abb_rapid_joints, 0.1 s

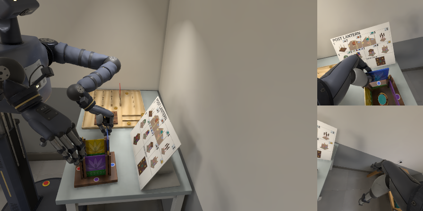R joints 94 95 -62 126 82 -89 45, 400 -421 417, 0 0 -100, 97 -26 0, 96, tips 15 -12 123, 21 106 124, 4 106 125, -13 107 122, -28 104 102. L joints 82 6 -98 115 38 -101 141, 441 -89 218, 18 -32 -93, -90 -43 -2, 0, tips 15 -39 124, 16 -53 126, 7 -45 63, -10 -42 57, -22 -41 51. Torso joints 766. Base. Camera 614 -836 817, 5 87 -50, 99 1 11
T_ROB_R: MoveAbsJ [93.5,95.1,-62.0,126.5,82.0,-89.5,44.7], vmax, fine, tool0;
T_ROB_R: g_MoveTo 96.0;
T_ROB_R: Set_thumb [15.0,-12.1,123.1];
T_ROB_R: Set_index [21.1,105.7,124.2];
T_ROB_R: Set_middle [4.0,106.3,125.3];
T_ROB_R: Set_ring [-12.5,106.7,121.6];
T_ROB_R: Set_little [-28.1,104.4,102.2];
T_ROB_L: MoveAbsJ [81.9,5.7,-97.7,115.5,38.4,-100.9,140.6], vmax, fine, tool0;
T_ROB_L: g_MoveTo 0.0;
T_ROB_L: Set_thumb [14.8,-38.7,124.3];
T_ROB_L: Set_index [16.4,-53.0,125.6];
T_ROB_L: Set_middle [6.6,-44.9,63.4];
T_ROB_L: Set_ring [-10.4,-42.2,56.5];
T_ROB_L: Set_little [-21.9,-41.3,51.4];
Set_torso [765.9];
Set_base [0.0,0.0,0.0];

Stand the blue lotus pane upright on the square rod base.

T_ROB_R: MoveAbsJ [93.6,95.1,-62.0,126.5,82.0,-89.5,44.7], vmax, fine, tool0;
T_ROB_R: Set_thumb [14.9,-12.0,123.1];
T_ROB_L: MoveAbsJ [81.3,6.6,-98.4,116.5,36.3,-99.8,141.7], vmax, fine, tool0;
T_ROB_L: g_MoveTo 0.4;
T_ROB_L: Set_thumb [15.8,-46.7,121.9];
T_ROB_L: Set_index [17.5,-44.3,122.4];
T_ROB_L: Set_middle [6.6,-44.9,63.3];
T_ROB_L: Set_ring [-10.6,-42.4,56.4];
T_ROB_L: Set_little [-21.4,-41.3,52.0];
Set_base [0.2,0.0,0.0];
